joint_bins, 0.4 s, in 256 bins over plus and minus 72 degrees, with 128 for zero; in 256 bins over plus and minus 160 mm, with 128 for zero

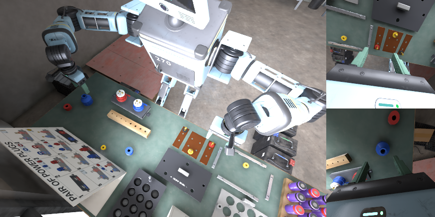R joints 120 66 -89 113 94 -94 50, 451 -336 127, 0 0 -100, -3 -100 0, 70. L joints 125 78 -84 126 -79 100 -130, 377 360 174, 0 -1 -100, 1 -100 1, 68. Torso joints 418. Base. Camera 686 270 754, -47 -25 -85, -51 86 3

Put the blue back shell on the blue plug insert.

119 128 126 126 122 135 124 162 126 128 127 128 126 126 128 157 133 128 128 128
